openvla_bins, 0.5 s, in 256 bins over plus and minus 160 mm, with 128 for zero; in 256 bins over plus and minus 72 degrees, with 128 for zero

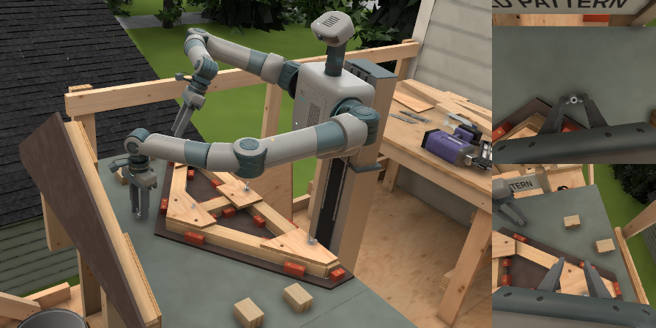R -259 -122 1826, -45 86 24, -32 -41 86, 48. L -349 158 1602, -9 87 49, -71 -40 58, 43. Base. Camera 977, 9 -87 -49

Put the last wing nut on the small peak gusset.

128 128 128 128 128 128 96 176 77 102 128 132 131 65 128 128 128
